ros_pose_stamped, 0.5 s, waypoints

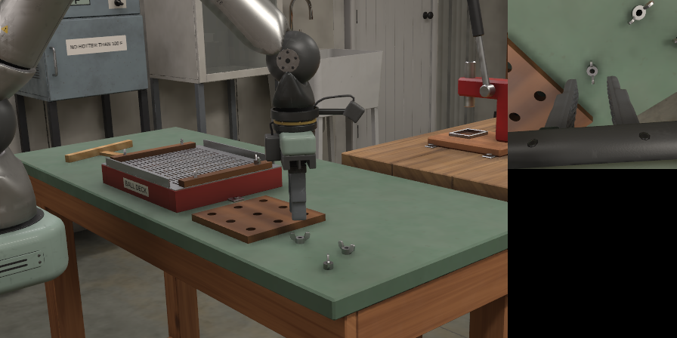R 386 -352 55, 0 0 -100, -58 -81 0, 30. Base. Camera -276 -1129 369, 58 78 -24, 79 -61 -5
pose: {position: {x: 0.3864, y: -0.3524, z: 0.0549}, orientation: {x: -0.952, y: 0.306, z: 0.000, w: 0.000}}
gripper: {position: 0.0303}
base: {forward: 0.0000, left: 0.0000, turn_left: 0.000}

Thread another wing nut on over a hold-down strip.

pose: {position: {x: 0.3894, y: -0.3544, z: 0.0156}, orientation: {x: -0.952, y: 0.307, z: -0.001, w: -0.002}}
base: {forward: -0.0001, left: 0.0001, turn_left: 0.000}
